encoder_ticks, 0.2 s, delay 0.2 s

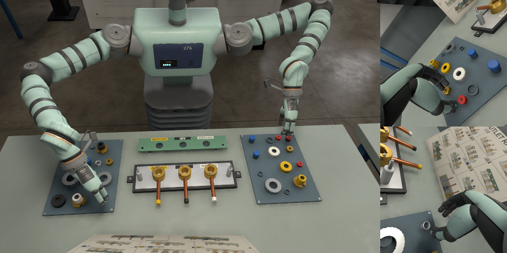R joints 79 70 -63 86 109 -62 15, 621 -253 66, 0 -1 -100, 81 58 -1, 32, tips 13 17 104, 20 61 105, 5 61 106. L joints 74 118 -73 139 82 -52 70, 406 359 76, 0 0 -100, -100 0 0, 31, tips 13 -17 104, 20 -61 105, 5 -61 105. Torso joints 198. Base. Camera 988 -31 771, -65 7 -75, 7 100 2
2951,2839,1332,3029,3286,1339,2215,32,13,17,104,20,61,105,5,61,106,2895,3394,1219,3630,2978,1462,2847,31,13,-17,104,20,-61,105,5,-61,105,198,0,0,2048

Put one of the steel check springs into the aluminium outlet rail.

2951,2840,1332,3029,3285,1339,2215,33,13,16,104,20,62,105,5,61,106,2887,3389,1213,3630,2958,1470,2852,33,13,-17,104,20,-62,105,5,-62,105,198,0,0,2048
